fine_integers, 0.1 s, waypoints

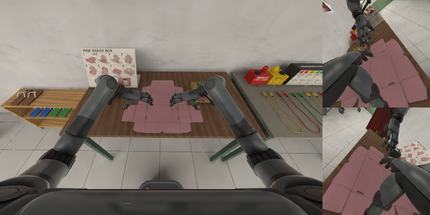R 539 -141 906, 1 6 -100, 19 98 6, 96, tips 17 -37 107, 32 130 106, 6 131 107, -21 131 104. L 536 138 915, 1 -7 -100, -20 98 -7, 96, tips 17 37 106, 32 -130 106, 6 -131 107, -21 -131 104. Base. Head 0 52. Camera 125 0 1426, 62 0 -78, 0 -100 0
53872,-14080,90596,3040,31235,990,9600,1665,-3654,10670,3180,12957,10608,560,13096,10723,-2051,13080,10383,53632,13817,91540,-3235,31223,-1130,9600,1678,3707,10605,3182,-12989,10649,560,-13136,10748,-2051,-13083,10417,0,0,0,1,8993

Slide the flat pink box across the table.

56494,-12780,85979,3131,31152,990,9600,1673,-3721,10665,3163,12936,10619,560,13110,10788,-2044,13092,10429,55847,12218,87823,-3453,31111,-1073,9600,1677,3715,10615,3195,-12991,10644,560,-13092,10808,-2080,-13030,10448,-2,0,-7,-5,8996
